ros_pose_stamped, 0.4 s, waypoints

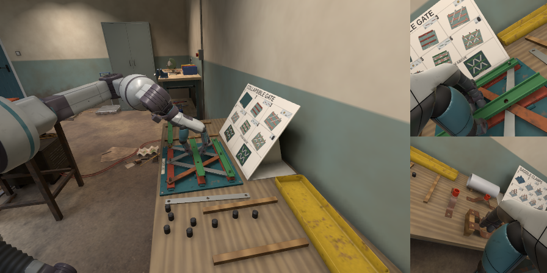R 629 -171 171, 0 0 -100, 100 0 0, 119, tips 21 -14 152, 30 130 154, 6 130 155. L 675 424 52, 7 1 -100, -94 -33 -7, 19, tips 22 -38 153, 34 -77 154, 9 -77 155. Camera 826 -196 424, -16 89 -43, 99 17 -2
right_pose: {position: {x: 0.6292, y: -0.1710, z: 0.1714}, orientation: {x: -0.707, y: -0.707, z: 0.000, w: 0.000}}
right_gripper: {position: 0.1190}
right_thumb: {thumb_x: 0.0213, thumb_y: -0.0136, thumb_z: 0.1519}
right_index: {index_x: 0.0299, index_y: 0.1296, index_z: 0.1536}
right_middle: {middle_x: 0.0057, middle_y: 0.1303, middle_z: 0.1545}
left_pose: {position: {x: 0.6747, y: 0.4238, z: 0.0522}, orientation: {x: -0.816, y: 0.577, z: -0.023, w: 0.024}}
left_gripper: {position: 0.0188}
left_thumb: {thumb_x: 0.0216, thumb_y: -0.0375, thumb_z: 0.1528}
left_index: {index_x: 0.0342, index_y: -0.0767, index_z: 0.1543}
left_middle: {middle_x: 0.0089, middle_y: -0.0767, middle_z: 0.1548}

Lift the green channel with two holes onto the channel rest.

right_pose: {position: {x: 0.6291, y: -0.1711, z: 0.1714}, orientation: {x: -0.707, y: -0.707, z: 0.000, w: 0.001}}
left_pose: {position: {x: 0.6225, y: 0.5743, z: 0.0644}, orientation: {x: -0.816, y: 0.577, z: -0.018, w: 0.028}}
left_gripper: {position: 0.0038}
left_thumb: {thumb_x: 0.0245, thumb_y: -0.0670, thumb_z: 0.1418}
left_index: {index_x: 0.0318, index_y: -0.0620, index_z: 0.1494}
left_middle: {middle_x: 0.0078, middle_y: -0.0610, middle_z: 0.1481}
